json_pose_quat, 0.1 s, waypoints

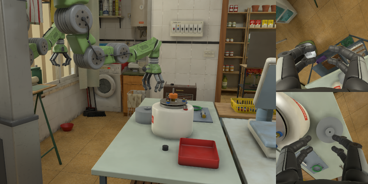R 632 -265 209, 0 0 -100, 18 98 0, 56, tips 18 -36 146, 18 36 146, -18 36 147, -18 -36 146. L 525 388 304, 0 0 -100, 95 -31 0, 30, tips 18 23 131, 18 -23 131, -18 -23 131, -18 23 131. Base. Camera -651 -946 503, 83 51 -21, 52 -85 1
{"right": {"position": [0.632, -0.265, 0.209], "rotation": [0.002, 0.093, 0.996, 0.001], "gripper": 0.056, "thumb": [0.018, -0.036, 0.146], "index": [0.018, 0.036, 0.146], "middle": [-0.018, 0.036, 0.147], "ring": [-0.018, -0.036, 0.146]}, "left": {"position": [0.525, 0.388, 0.304], "rotation": [0.000, -0.811, -0.585, -0.001], "gripper": 0.030, "thumb": [0.018, 0.023, 0.131], "index": [0.018, -0.023, 0.131], "middle": [-0.018, -0.023, 0.131], "ring": [-0.018, 0.023, 0.131]}, "base": [0.000, 0.000, 0.000]}

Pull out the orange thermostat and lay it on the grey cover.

{"right": {"position": [0.607, -0.339, 0.269], "rotation": [0.000, 0.158, 0.987, -0.001], "gripper": 0.055, "index": [0.018, 0.035, 0.146], "middle": [-0.018, 0.035, 0.147]}, "left": {"position": [0.525, 0.387, 0.304], "rotation": [0.001, -0.813, -0.582, 0.000], "gripper": 0.029}}
